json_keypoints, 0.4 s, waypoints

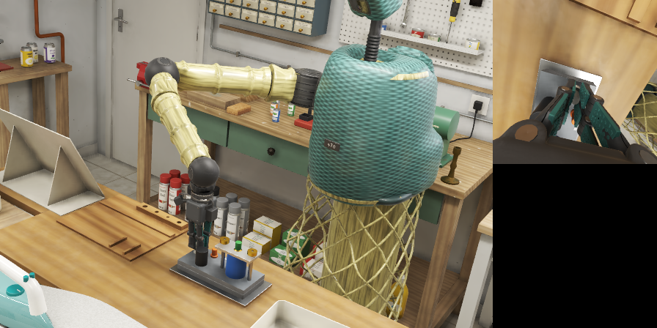R 703 -88 75, 0 0 -100, -99 -14 0, 10. Camera 1878 1053 1042, -70 -59 -39, -67 74 9
{"arm": {"points": [702.9, -87.2, 195.1, 717.7, -85.5, 75.1, 688.0, -89.7, 75.1]}}

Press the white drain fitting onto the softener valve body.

{"arm": {"points": [702.4, -87.3, 179.7, 712.4, -86.4, 59.7, 692.6, -89.2, 59.7]}}
